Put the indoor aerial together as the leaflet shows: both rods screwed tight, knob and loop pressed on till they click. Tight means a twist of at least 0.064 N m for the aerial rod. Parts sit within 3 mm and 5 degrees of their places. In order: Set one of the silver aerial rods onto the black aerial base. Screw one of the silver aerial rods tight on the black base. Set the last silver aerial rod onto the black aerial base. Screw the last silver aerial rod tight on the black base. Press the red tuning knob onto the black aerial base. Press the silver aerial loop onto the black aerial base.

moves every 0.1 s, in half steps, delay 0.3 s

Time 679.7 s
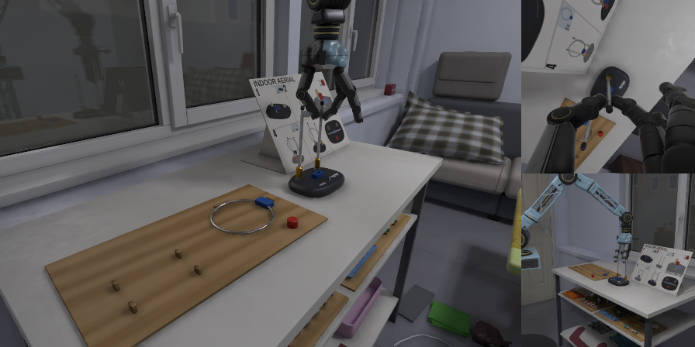C522 R541538452500600500600500492006t500485675i530595676m500514678r470597676e581403366

R500500500500404502500e541504518
R500500500500406500500
R498500500500406500500
R498500500498406500500m500498499
R500500500498406500500e543512521
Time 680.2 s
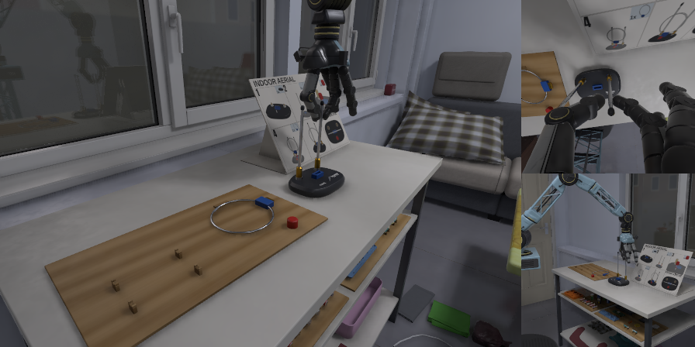C522 R541538452500600500574500567012t500483675i530595676m500517678r470597676e589404369

R500500500500406502500m500497499
R502500498500406502500m500497499
R500500498498406500500m500497499
R500502500498406500500
R500500500500406500500e539518520
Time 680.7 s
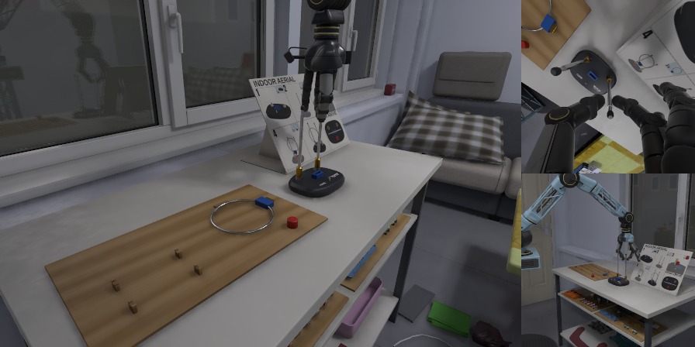C522 R541538452500600501493499600011t500482675i530595676m500517678r470597676e599406374

R502498500500408500500m500499500
R500500500500410500500i500511495m500502501r500510494
R498502500500410500500
R500502498498412500500i500515491r500515491e536524522
R500500500498420500500t500499500i500516489r500516489
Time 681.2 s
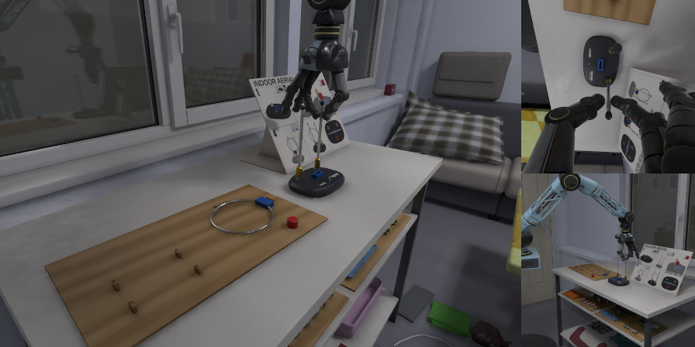C522 R541538452500600500413500549009t500482675i530597675m500515677r470599675e611411380

R502500502500434500500i500514490r500513490
R500500500500462500500
Ri500504497r500504497
Ri500502499
hold
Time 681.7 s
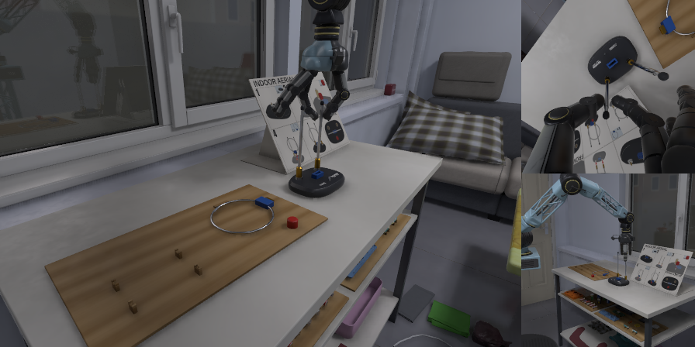C522 R541538452500600500401500486011t500481676i530618662m500516678r470619661e618416384

hold
R502500502
R503500505
hold
Ri500501499r500501499
Ri500503498r500502498
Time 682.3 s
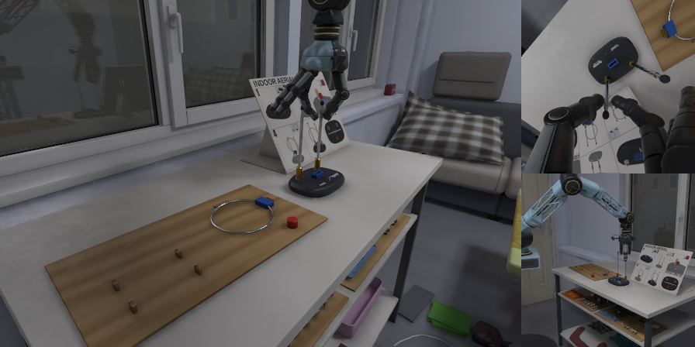C522 R541538452500600500401500486011t500481676i530621661m500516678r470621660e618416384

Ri500503497r500503497
Rt500501500i500503497m500498500r500503497
Rt500504500i500502498m500495500
Rr500501499
Rt500504500m500495500
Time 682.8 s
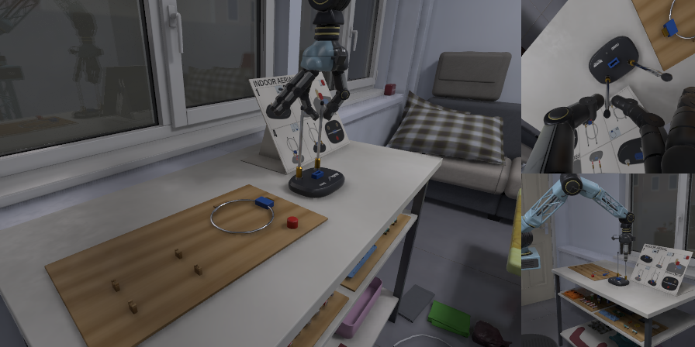C522 R541538453500600500401500486011t500481676i530622660m500516678r470623658e618416384

Rt500499500m500498500
Rt500504498i500502498m500492496r500498502
R500500500500506500500t500509496i500498502m500485493r500494505
R500500500500532500500t500514494i500494505m500480490r500493506
R500498500500560500500i500492506r500492506e482486488
R500498500502578500500i500491506r500492506
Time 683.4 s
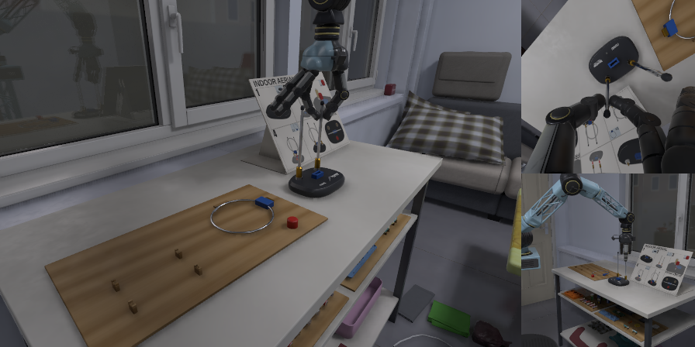C522 R541538453500600500401500488003t500484675i530621661m500511678r470623659e618416384

R502498500502588500500i500493505r500492506
R500498500500592500500i500492505r500492505e467480483
R500498500500592500500i500492505r500492505
R502498500500590500500i500493504r500492505
R500498498500592500500i500494503r500492505
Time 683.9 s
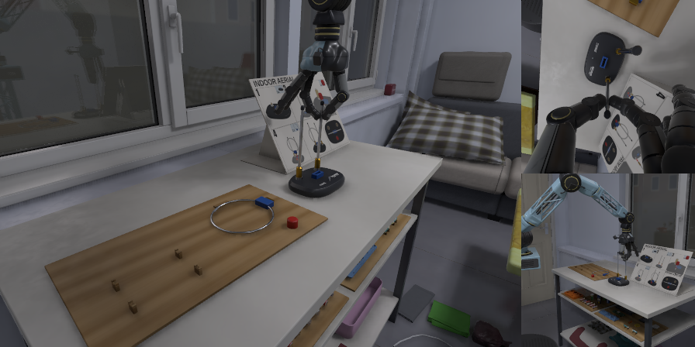C522 R541538453500600500413500550002t500485675i530610668m500511677r470612667e612412380

R500498498500594500500i500495502r500492504e467486483
R500498498500594500500i500495502r500493504
R500498498500594500500i500495502r500494503
R498498498500594498500
R498498498500594498500e465490483
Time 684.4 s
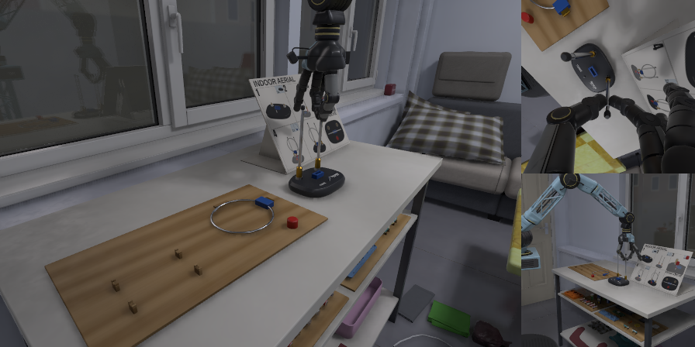C522 R541538453500600500493500600002t500485675i530599674m500511677r470599674e600407375

R498498498500594500500
R498498498500596500500
R496498497500596500500
R496498497502594500500
R498500498502594500500e468496485
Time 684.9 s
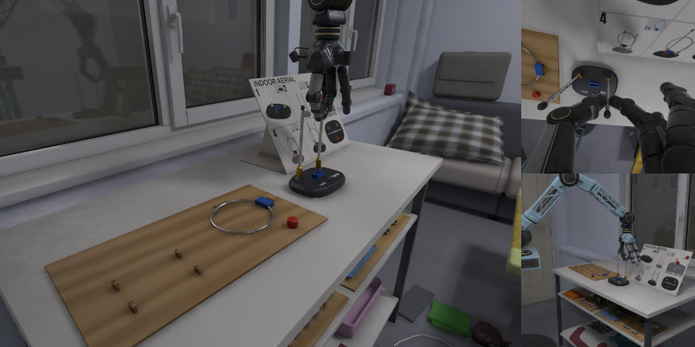C522 R542538453500600500568500573002t500485675i530596676m500511677r470595676e592405371

R498500498500594500500
R498500498500594500500
R496500497500594500500
R495498497500594500500
R496500499500590500500e468502487
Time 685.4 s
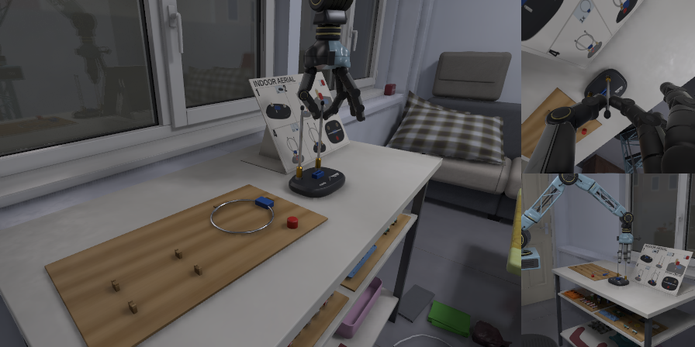C522 R542538453500600500598500482002t500486675i530596676m500511677r470595676e581403366

R496500499500582500500
R498500498500564500500
R496498497500534500500
hold
hold
